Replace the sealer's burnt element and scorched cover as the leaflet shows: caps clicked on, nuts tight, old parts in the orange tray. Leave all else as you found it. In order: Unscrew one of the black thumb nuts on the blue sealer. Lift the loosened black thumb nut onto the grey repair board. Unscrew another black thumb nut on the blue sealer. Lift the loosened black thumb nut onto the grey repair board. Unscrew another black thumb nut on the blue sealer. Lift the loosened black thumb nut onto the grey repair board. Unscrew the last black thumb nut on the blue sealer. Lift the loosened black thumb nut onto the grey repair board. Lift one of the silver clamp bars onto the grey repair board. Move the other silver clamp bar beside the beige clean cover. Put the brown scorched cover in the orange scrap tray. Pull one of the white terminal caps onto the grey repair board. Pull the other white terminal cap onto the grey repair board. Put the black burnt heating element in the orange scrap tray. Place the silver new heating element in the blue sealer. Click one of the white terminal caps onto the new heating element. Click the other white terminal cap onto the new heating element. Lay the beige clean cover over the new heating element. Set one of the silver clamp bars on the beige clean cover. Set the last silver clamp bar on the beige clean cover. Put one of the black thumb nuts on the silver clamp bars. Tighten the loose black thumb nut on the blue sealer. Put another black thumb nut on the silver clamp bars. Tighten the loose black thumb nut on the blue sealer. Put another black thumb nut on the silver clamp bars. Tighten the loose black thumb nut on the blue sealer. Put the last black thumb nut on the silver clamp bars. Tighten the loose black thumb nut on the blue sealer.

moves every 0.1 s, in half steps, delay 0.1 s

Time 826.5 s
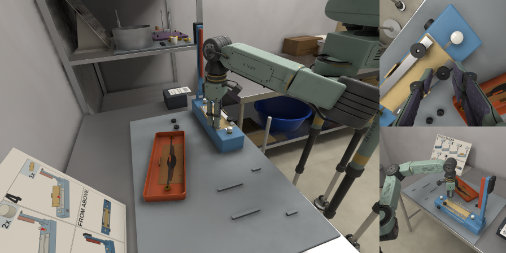C533 R517592403500600500453500412037e584552346

hold
R499476502
R493452506
R475450522
R453462539
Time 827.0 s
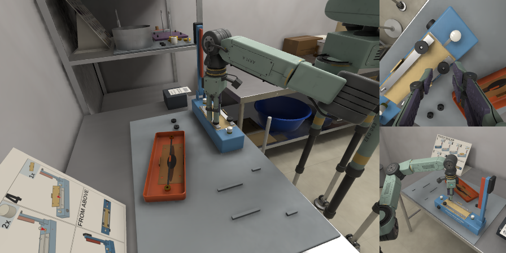C533 R516586404500600500453500412037e584549347

R427480559500490500500
R409492574498476501500
R403500582498450501500
R405502582501426502500
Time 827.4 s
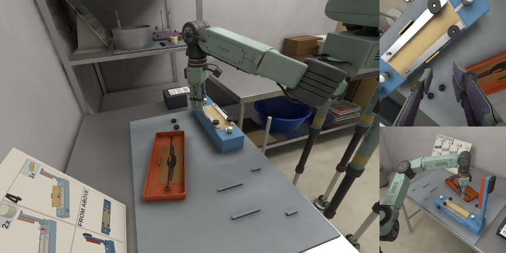C533 R498582420501600500471500404037e564543364

R414500571501410502500
R429500558499400502500
R438500551499394502500
R445502547499394502500
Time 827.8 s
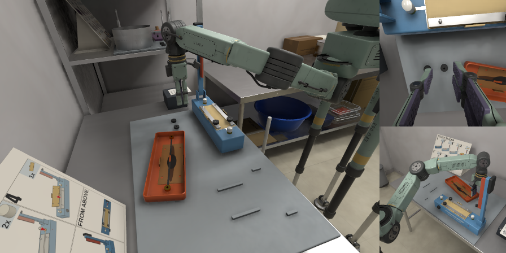C533 R483582432501600500531499405037e555541378

R453510539501392502500
R461522532499394504500e483496540
R475538520499394502500e490498524
R485550513501394502500
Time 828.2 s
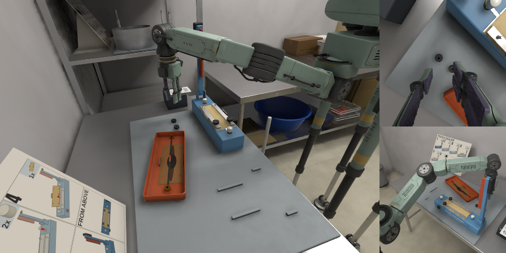C533 R473586440501600500593499463037e548540392

R493562504501394502500
R498568501501396502500
R499562498501406502500
R499550498500422500500
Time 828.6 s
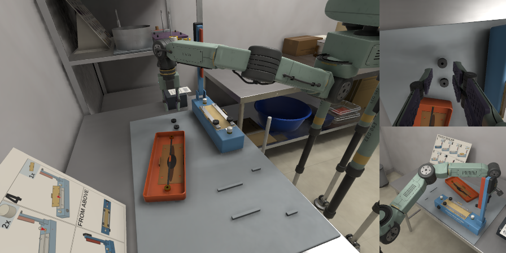C533 R473599441500600500596500529037e548542391

R500540500500448500500e495524491
R501530502500472500500e495528489
R500516500500488500500
R500504500
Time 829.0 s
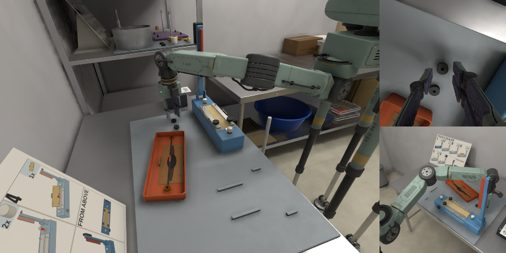C533 R472606441500600500581500559037e547546389

hold
hold
R500512500
R500524500
R498528501
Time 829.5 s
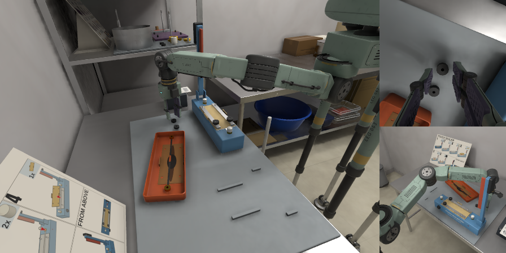C533 R472607441500600500580500559037e546547389

R500524500
R500514500
hold
hold
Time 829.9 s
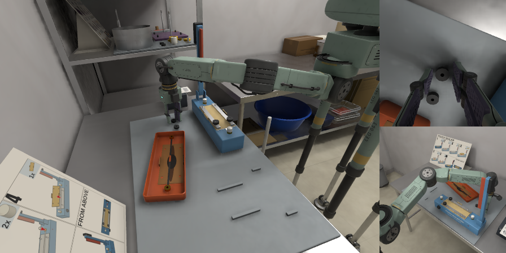C533 R472612441500600500581500559037e546549388

R500500500501500502464
R500502500
hold
hold
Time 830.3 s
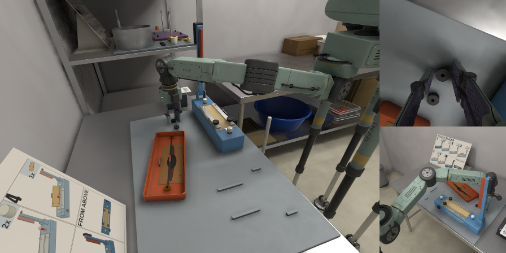C533 R472613441499600500580501559033e546549388

hold
hold
hold
hold
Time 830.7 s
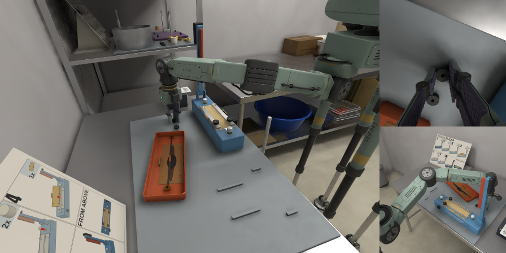C533 R472613441499600500581501559023e546549388

hold
hold
R500480500500486500500
R502458499500468500500
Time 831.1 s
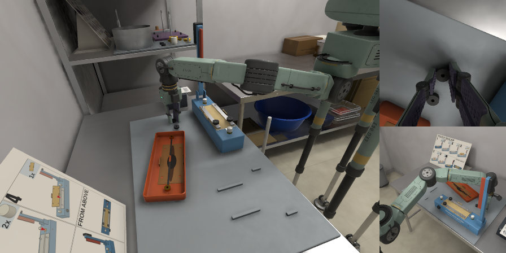C533 R472613441499600500581500559022e546549388

R504440501500442500500
R508434500502414499500e509470504
R514432498501398498500e510476499
R520440496499396498500e510486493
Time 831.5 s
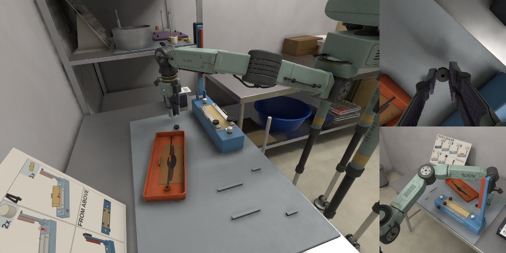C533 R473601441499600500549500587022e548543389

R528446496500394500500e515478487
R536452496500390500500e519484478
R548462494499390498500e524486468
R557474494499392498500e524494462
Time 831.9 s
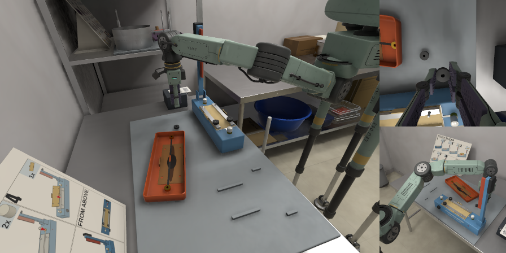C533 R479589440499600500474500597022e551539386

R566486491499392498500e528498454
R576494490501390498500e535498448
R576502490501396498500e533506449
R572504491501400498500e533500455
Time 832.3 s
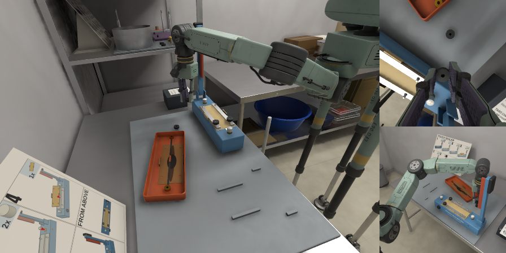C533 R493586438499600500413499549022e558538376

R557508494501418498500e532488468
R541510497499436498500e526482482
R524516497499460498500
R508520500501482498500
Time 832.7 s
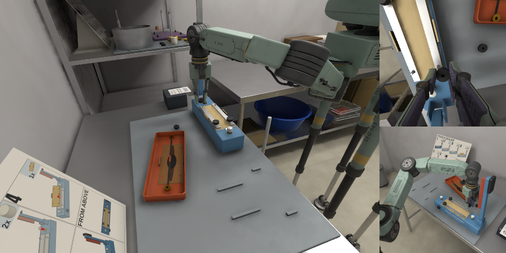C533 R506587437499600500401499489022e565536369

R502514499
R500506500500498500500
hold
hold
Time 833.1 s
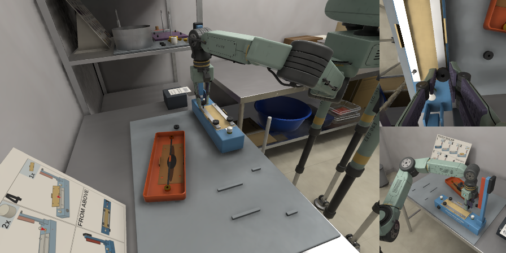C533 R507590437500600500402500480022e565536368

R502500499
R502502501
R502508501
R500514500
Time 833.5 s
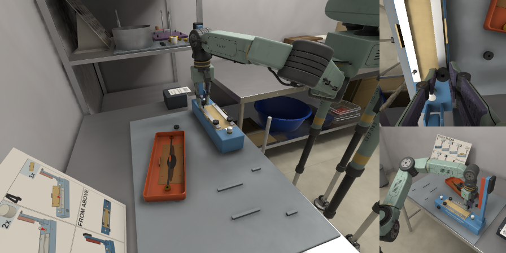C533 R507590437500600500402500480022e565536368

R500516500
R500516500
R500510500
R500504500
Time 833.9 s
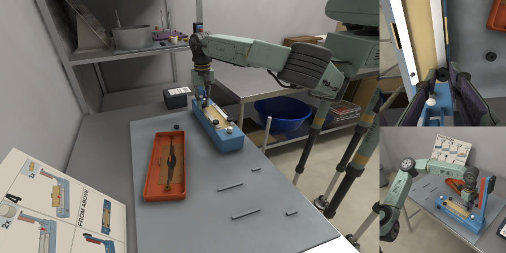C533 R507593436500600500402500480022e565537367

hold
hold
R500504500500542500500
R500504500500582500500
R500504500500600500500
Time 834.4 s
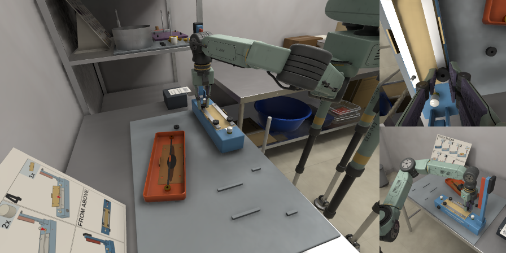C533 R507593436500600500400500500022e565538367

R500504500500604500500
R500504500500602500500e486540494
R500504500500604500500
R500504500500602500500
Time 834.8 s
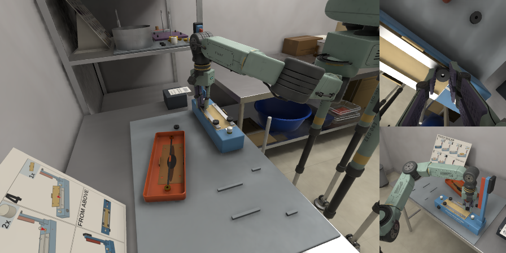C533 R507593436500600500426500567022e562545366

R501504502500604500500
R501504502500604500500
R501504502500602500500e498504501
R500504500500604500500
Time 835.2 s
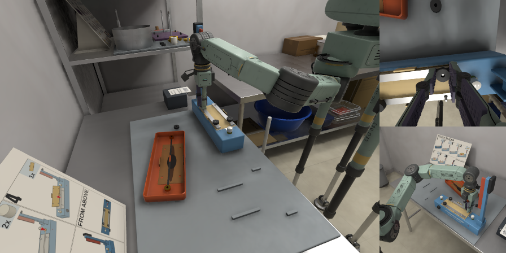C533 R507593436500600500493500600022e560551365

R500504500500602500500e498510499
R500504500500604500500e502496499
R501504502500604500500e504492499
R501504502500604500500
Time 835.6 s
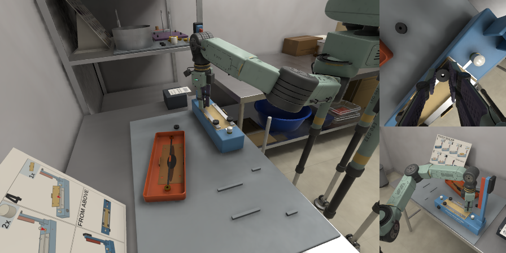C533 R507593436500600500563500578022e560551365

R500504500500588500512e502496499
R500504500500518500500e511472501
R502504499500442500500
R500500500500406500500
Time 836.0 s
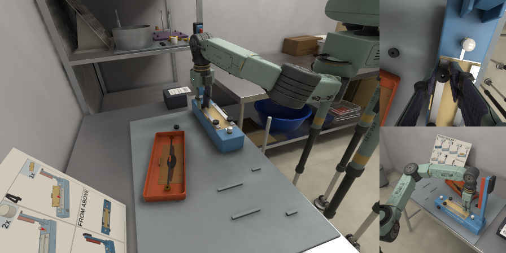C533 R507594437500600500585500553031e561548366

R500498500500398500500
R500498500500398500500
R499500498500398500500e504494499
R500500500500400500500e499502498
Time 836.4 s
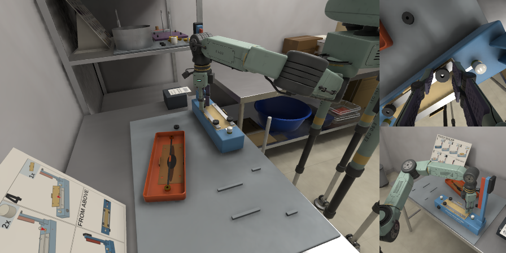C533 R507594437500600500527500596034e563541366

R500500500500396500500e498506499
R500498500500396500500e499504498
R500500500500396500500
R500500500500398500500e500500500
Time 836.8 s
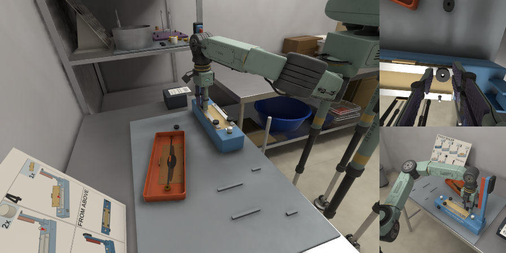C533 R507594436500600500453500588034e563542366

R500500500500398500500e501502498
R500502500500398500500e498508499
R500500500500398500500e499504498
R501500502500396500500
